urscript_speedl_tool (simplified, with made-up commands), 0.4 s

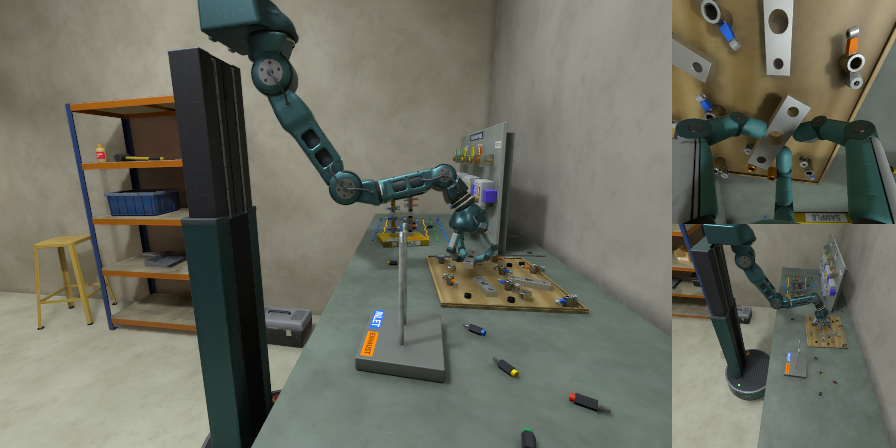R 357 295 853, 4 100 6, -85 0 53, 29, tips 0 -30 136, 17 10 136, -17 10 135. Base. Camera 342, -1 20 98, 100 3 0

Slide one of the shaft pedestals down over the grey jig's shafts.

speedl(in_tool([-0.012, -0.040, -0.053, -0.02, -0.76, 1.02]), a=5)
rq_move(231)
set_thumb([0.000, 0.000, 0.000])
set_index([0.000, 0.000, 0.000])
set_middle([0.000, 0.000, 0.000])
set_base([0.000, 0.000, 0.000])
